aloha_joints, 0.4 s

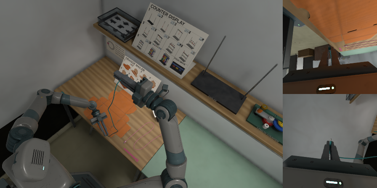R joints 109 38 -53 91 141 -52 -104, 517 -33 1686, 0 100 -2, -9 -2 -100, 5. L joints 55 45 -84 95 121 -51 -82, 507 77 867, -22 -79 -57, 96 -27 0, 11. Torso joints 791. Base. Camera 137 -395 2308, 49 29 -82, 64 -76 11
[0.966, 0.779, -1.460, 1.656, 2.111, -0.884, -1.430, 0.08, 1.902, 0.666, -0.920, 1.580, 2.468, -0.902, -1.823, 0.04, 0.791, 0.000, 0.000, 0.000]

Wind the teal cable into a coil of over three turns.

[0.936, 0.778, -1.457, 1.637, 2.110, -0.880, -1.463, 0.00, 1.938, 0.663, -0.951, 1.546, 2.500, -0.917, -1.329, 0.00, 0.792, 0.000, 0.000, 0.000]
